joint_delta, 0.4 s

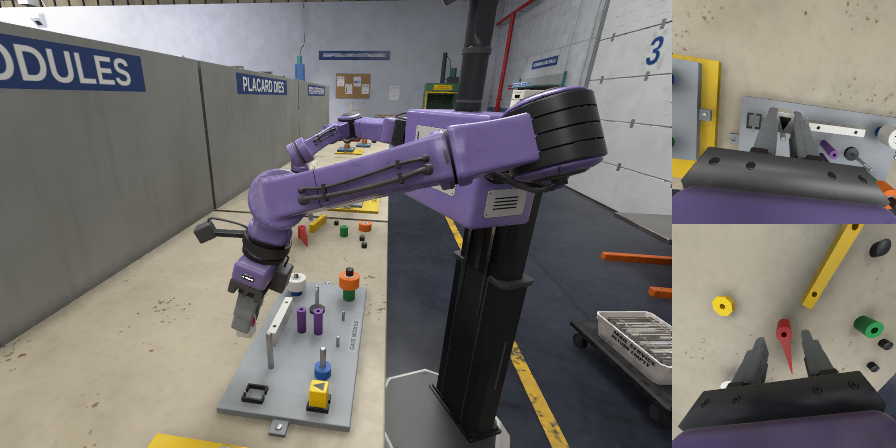R joints 97 76 72 124 -66 -96 -12, 409 -297 935, 0 0 -100, -100 1 0, 48. L joints 113 47 52 86 90 63 -12, 619 266 973, 27 -15 -95, -46 -89 1, 21. Torso joints 784. Base. Camera 625 744 1307, -29 -89 -35, -95 30 2

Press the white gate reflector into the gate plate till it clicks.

R500501500500500500499500 L453546484465506459450479 B500500500
